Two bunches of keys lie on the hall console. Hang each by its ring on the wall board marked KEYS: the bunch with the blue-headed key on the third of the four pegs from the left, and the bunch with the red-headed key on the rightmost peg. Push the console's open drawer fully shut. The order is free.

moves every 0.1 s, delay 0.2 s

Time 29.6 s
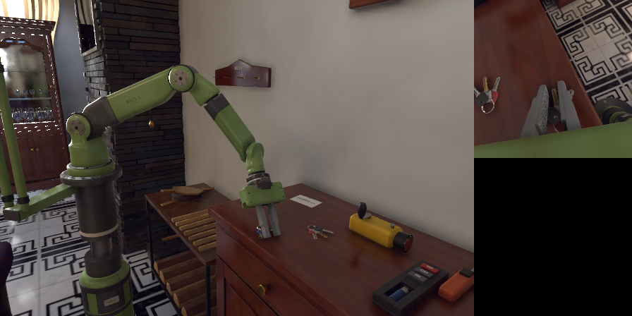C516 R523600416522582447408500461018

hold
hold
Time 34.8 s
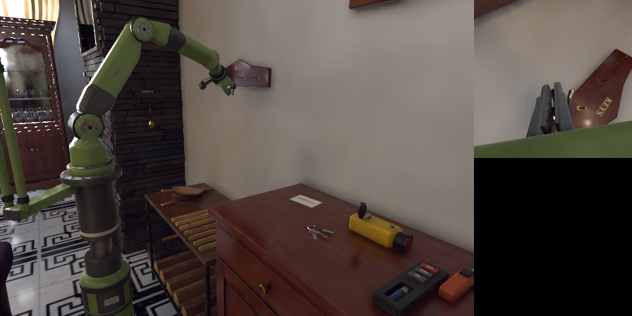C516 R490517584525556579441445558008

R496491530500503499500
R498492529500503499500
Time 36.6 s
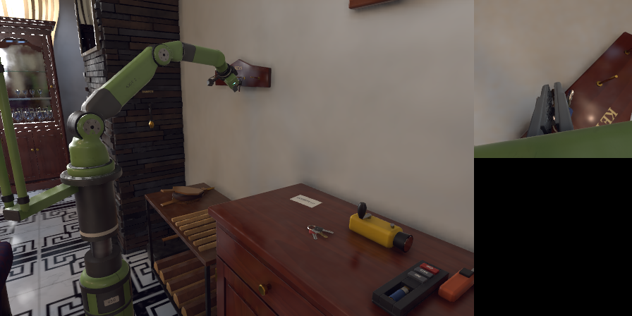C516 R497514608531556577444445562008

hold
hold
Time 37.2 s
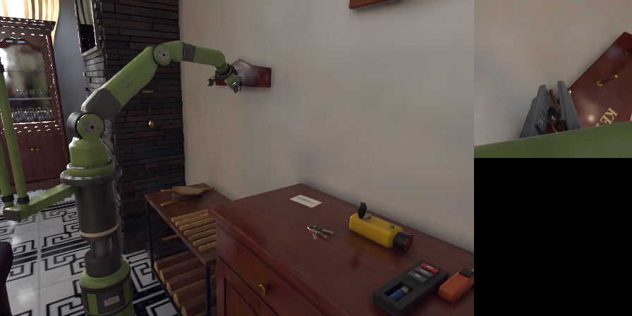C516 R497514608531556577444445562019

R487503482494498497500
R485504472491497494500
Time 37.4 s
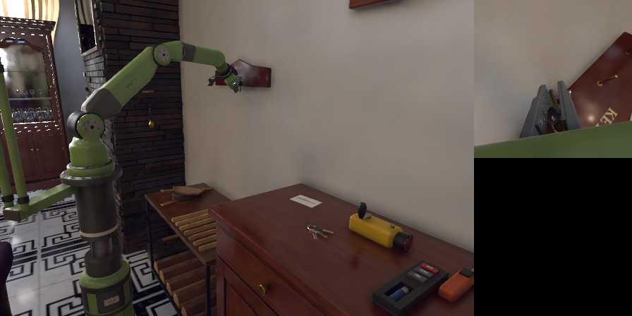C516 R497514608531556577444445562019

R486507463488496492500
R491509454485494488500
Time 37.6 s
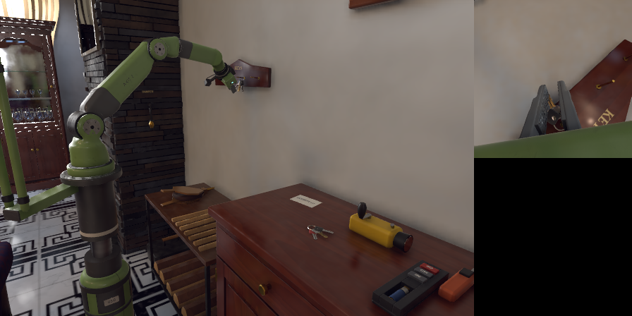C516 R494514605531558575442448563019

R498513447482492484500
R506516441480490481500
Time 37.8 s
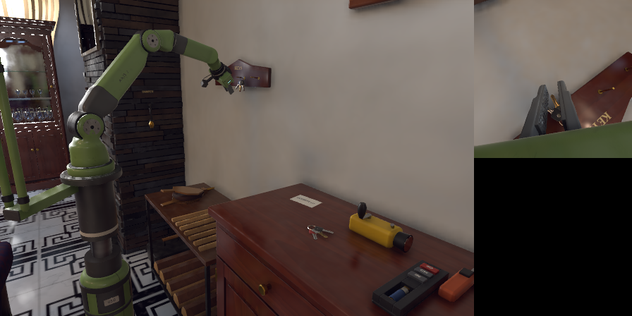C516 R491516595533563570436460566019

R512518438478489479500
R518519438476488479500
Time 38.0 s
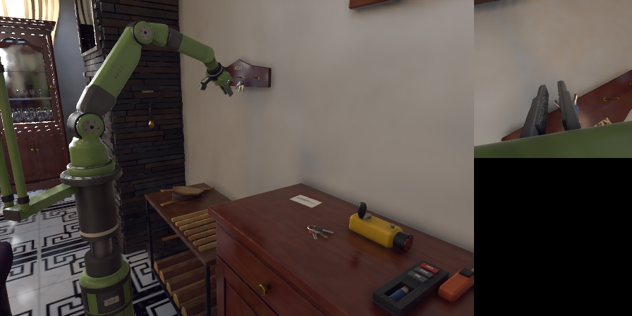C516 R491519583537567564428478566019

R522519439476488480500
R525519441476488482500
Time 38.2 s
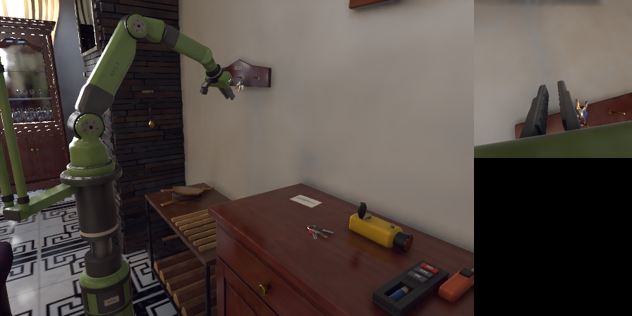C516 R494523570543571556421500561019

R527520440475488484500
R527521441474488486500
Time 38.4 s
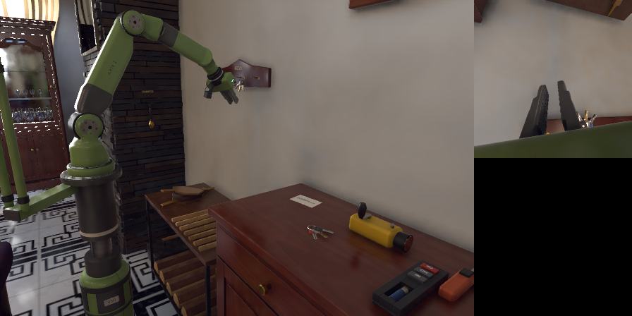C516 R499527558549573548417521552019

R527521441474487488500
R526521442475487490500
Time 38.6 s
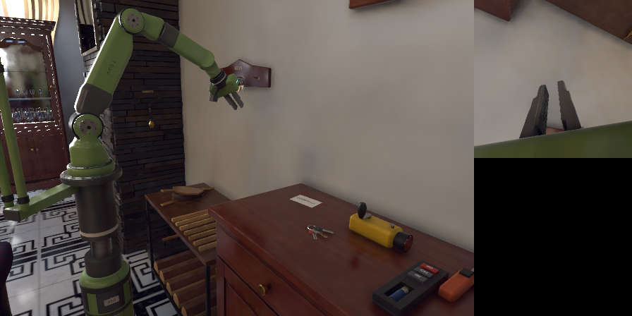C516 R504531546553575540416539539019

R526522442476488492500
R526523441476489493500
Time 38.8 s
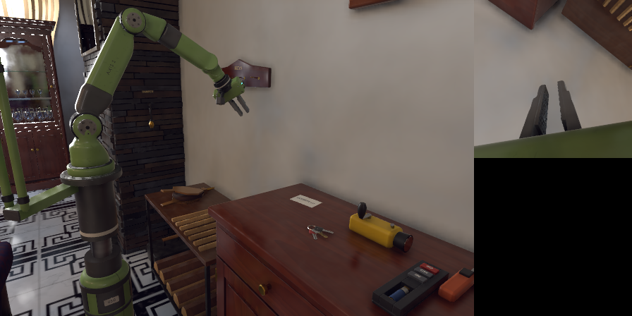C516 R510535533556577531417551522019

R526522442476489495500
R525523442476489497500
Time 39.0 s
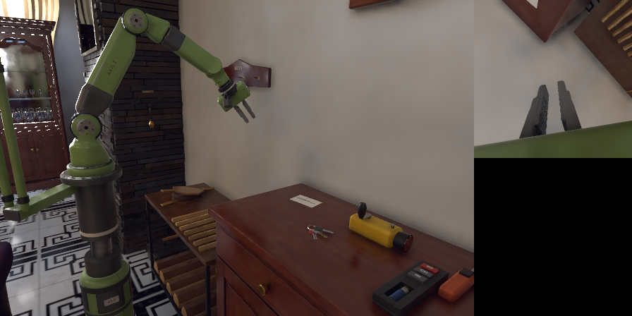C516 R514539524557578525418557509019

R524523444478490498500
R525524443478490499500
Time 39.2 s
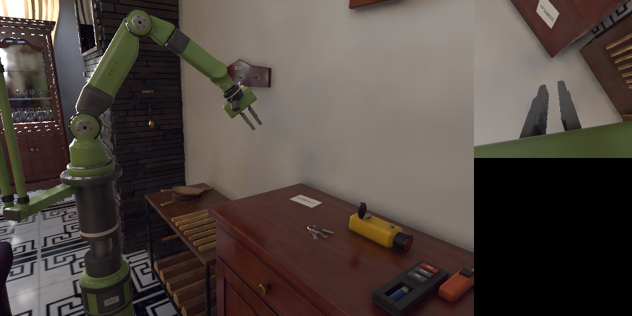C516 R521545509559579514421561488019

R524524444479490501500
R524524443480490502500
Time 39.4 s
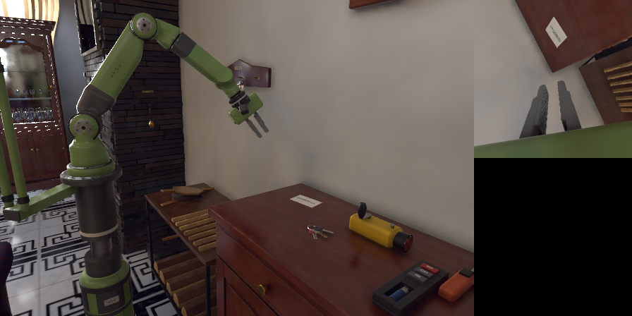C516 R526550497559580506424559473019

R523524444481491502500
R523526444481491503500
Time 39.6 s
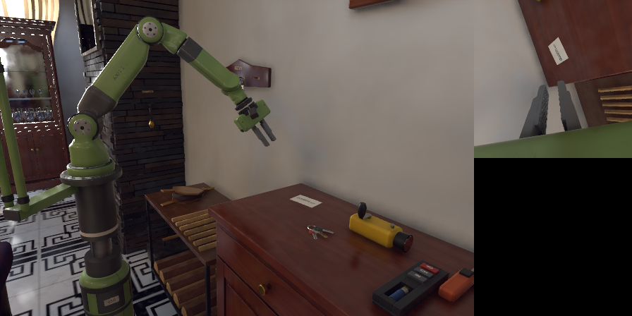C516 R531555486558581499426553458019

R523527445481491504500
R523528446482491504500
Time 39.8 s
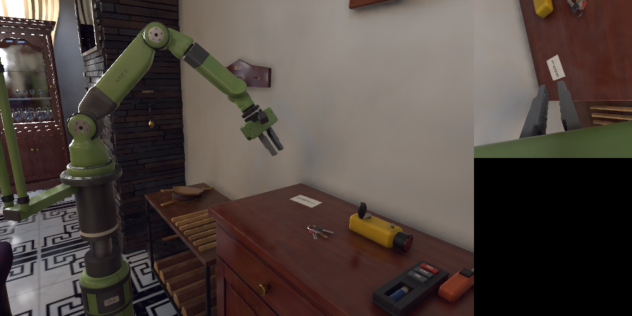C516 R535560474557581492428545446019

R522529447483491504500
R521532448484491504500
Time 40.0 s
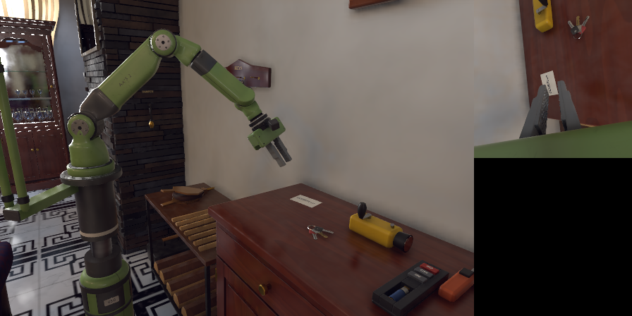C516 R540566463556582484431535436019

R519532451484491505500
R517532457486491505500
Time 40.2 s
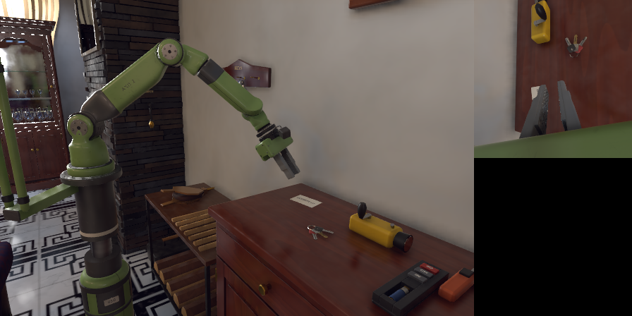C516 R545572451554581478435524428019

R514530465488492504500
R510526474491494503500
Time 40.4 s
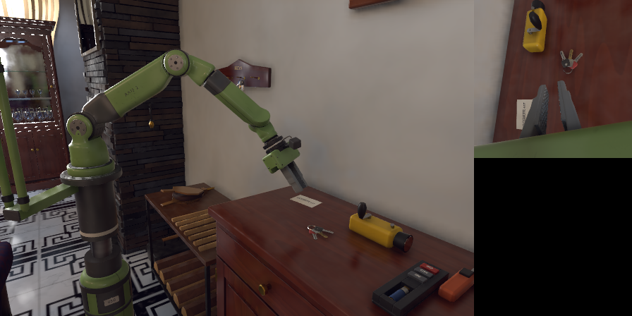C516 R549579441553581473440513421019

R507520482493496503500
R504511491
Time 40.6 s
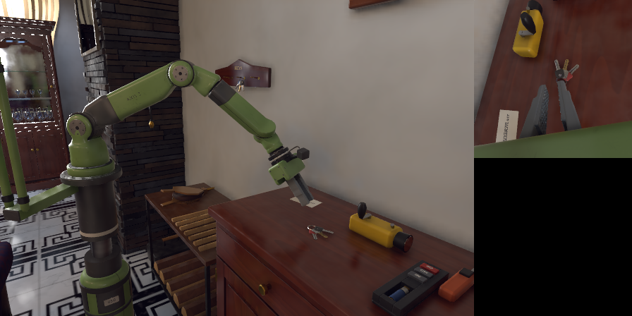C516 R551586435552580470444505417019

R501504497498499500500
hold
